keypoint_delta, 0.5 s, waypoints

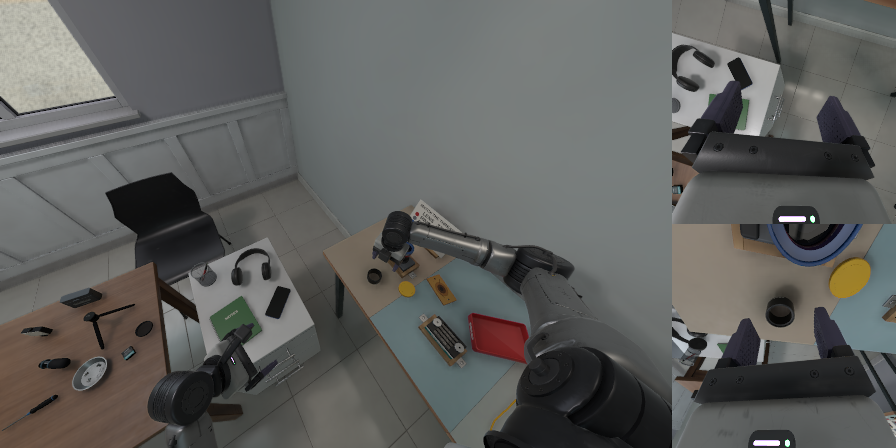R 172 667 393, 0 100 0, 79 0 -61, 68. L -189 607 112, 42 72 55, 65 18 -74, 94. Base. Camera 770, 0 77 64, 100 0 0

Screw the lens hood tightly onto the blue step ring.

R469544482483500431518499568 L500500500 B500500500
